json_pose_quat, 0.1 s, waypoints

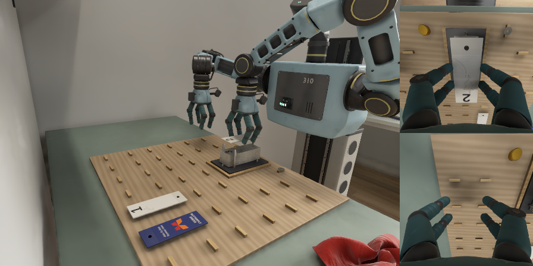R 344 -256 101, 0 0 -100, -2 100 0, 56, tips 19 -36 131, 19 36 131, -19 36 131, -19 -35 131. L 324 -35 110, 1 0 -100, -1 100 0, 44, tips 19 30 131, 19 -30 131, -19 -30 131, -19 30 131. Base. Camera 837 515 357, -51 -80 -31, -85 53 3
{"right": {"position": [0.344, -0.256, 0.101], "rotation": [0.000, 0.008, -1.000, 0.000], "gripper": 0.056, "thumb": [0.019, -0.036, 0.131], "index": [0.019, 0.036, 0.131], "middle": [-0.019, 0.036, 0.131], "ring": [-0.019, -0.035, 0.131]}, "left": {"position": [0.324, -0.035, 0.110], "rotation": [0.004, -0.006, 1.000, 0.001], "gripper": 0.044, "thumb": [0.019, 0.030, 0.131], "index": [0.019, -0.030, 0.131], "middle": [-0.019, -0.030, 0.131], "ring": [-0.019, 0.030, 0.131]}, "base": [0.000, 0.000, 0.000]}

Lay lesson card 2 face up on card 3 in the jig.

{"right": {"position": [0.344, -0.257, 0.101], "rotation": [0.000, 0.006, -1.000, 0.000], "gripper": 0.055, "thumb": [0.019, -0.035, 0.131], "ring": [-0.019, -0.036, 0.131]}, "left": {"position": [0.320, -0.036, 0.105], "rotation": [0.002, -0.004, 1.000, 0.001], "gripper": 0.031, "thumb": [0.019, 0.026, 0.130], "index": [0.019, -0.022, 0.129], "middle": [-0.019, -0.022, 0.129], "ring": [-0.019, 0.023, 0.129]}, "base": [0.000, 0.001, 0.000]}
